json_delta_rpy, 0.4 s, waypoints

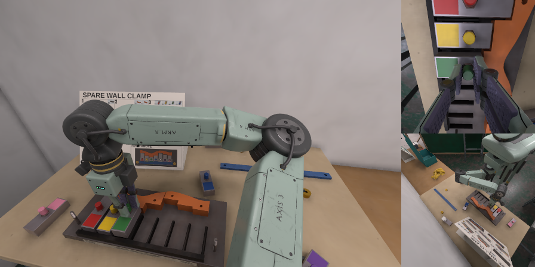R 431 292 87, -1 -3 -100, 99 15 -1, 16. Base. Camera 241 28 480, 80 27 -54, 32 -95 0

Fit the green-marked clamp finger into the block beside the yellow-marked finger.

{"arm": {"position": {"x": 0.3, "y": 0.0, "z": -7.8}, "rotation": {"roll": 0.0, "pitch": 0.1, "yaw": 0.0}, "grip": 0.00}}
